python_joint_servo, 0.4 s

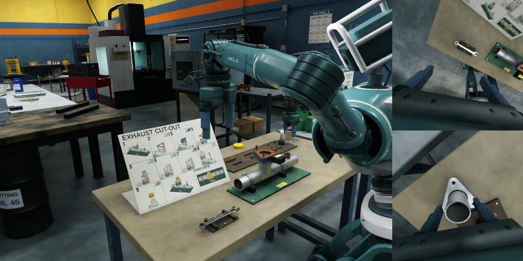R joints 88 62 -107 42 -76 77 -76, 483 -615 42, 1 0 -100, -82 57 0, 72. L joints -5 121 26 106 126 -98 27, 352 370 335, 0 0 -100, 0 -100 0, 110. Torso joints 377. Base. Camera -59 1002 554, 59 -76 -28, -80 -60 -4
right.servo_j([1.541, 1.075, -1.864, 0.733, -1.332, 1.342, -1.334])
right.gripper.move(0.072)
left.servo_j([-0.080, 2.114, 0.449, 1.847, 2.193, -1.718, 0.473])
left.gripper.move(0.110)
torso.move(0.377)
base.move(0.000, 0.000, 0.000)

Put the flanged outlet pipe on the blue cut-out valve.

right.servo_j([1.539, 1.076, -1.865, 0.735, -1.332, 1.339, -1.333])
right.gripper.move(0.045)
